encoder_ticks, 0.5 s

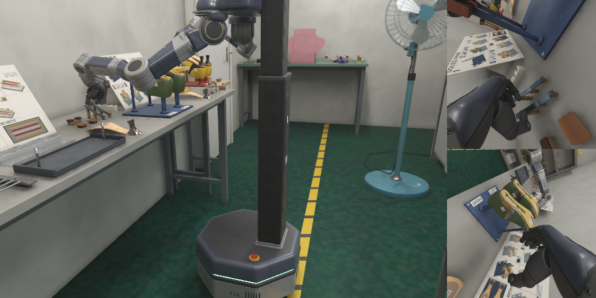R joints 75 74 -55 98 106 -88 -78, 461 -301 1122, 51 1 -86, -1 100 1, 70, tips 15 4 124, 21 89 125, 4 89 125, -13 90 122, -27 90 109. L joints 33 63 -60 51 87 -64 -98, 675 191 917, 48 0 -88, -1 100 0, 11, tips 17 -28 106, 18 -65 107, 6 -43 74, -10 -40 66, -22 -39 60. Torso joints 599. Base. Camera -380 1421 1203, 31 -89 -32, -95 -32 -3
2903,2895,1427,3163,3259,1041,1164,70,15,4,124,21,89,125,4,89,125,-13,90,122,-27,90,109,2422,2770,1365,2624,3036,1319,936,11,17,-28,106,18,-65,107,6,-43,74,-10,-40,66,-22,-39,60,599,0,0,2048

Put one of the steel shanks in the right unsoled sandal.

2900,2899,1429,3146,3258,1035,1154,70,15,4,124,21,90,125,5,89,125,-12,91,122,-27,91,109,2421,2765,1365,2621,3035,1324,933,11,17,-28,106,18,-65,107,6,-43,75,-10,-40,66,-21,-39,59,600,0,0,2048
